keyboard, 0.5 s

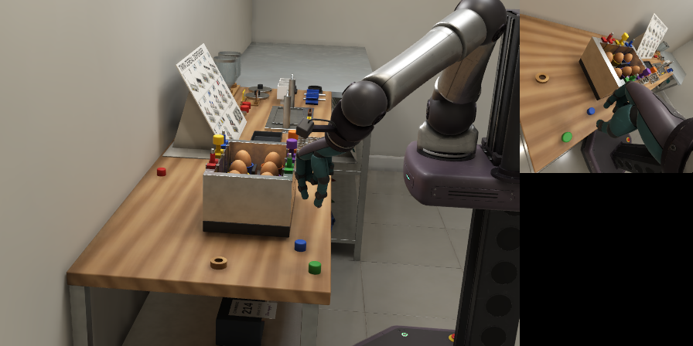R 113 462 1213, 0 100 1, -52 -1 86, 16, tips 15 25 124, 15 68 126, 7 44 74, -10 40 66, -21 39 60. Base. Camera 593, 1 33 95, 100 -3 0

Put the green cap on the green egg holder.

> d6 f59 s37 q2 x1
